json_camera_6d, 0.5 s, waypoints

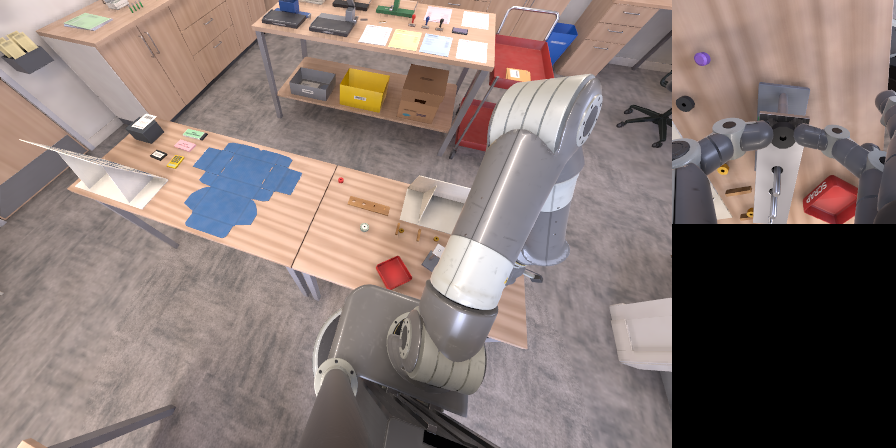R 518 185 814, 0 48 88, -57 72 -39, 18, tips 0 -22 158, 30 95 176, 0 19 160, -30 95 176. Base. Camera 1723, 0 -48 -88
{"arm": {"position": [0.518, 0.185, 0.814], "rotation": [0.819, 0.504, -0.274, -0.574, 0.720, -0.390], "gripper": 0.018, "thumb": [0.000, -0.022, 0.158], "index": [0.030, 0.095, 0.176], "middle": [0.000, 0.019, 0.160], "ring": [-0.030, 0.095, 0.176]}, "base": [0.000, 0.000, 0.000]}

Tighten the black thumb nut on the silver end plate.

{"arm": {"position": [0.514, 0.183, 0.818], "rotation": [0.826, 0.496, -0.267, -0.564, 0.726, -0.394], "gripper": 0.032, "thumb": [0.000, -0.030, 0.158], "index": [0.030, 0.105, 0.171], "middle": [0.000, 0.027, 0.161], "ring": [-0.030, 0.105, 0.171]}, "base": [0.000, 0.000, 0.000]}
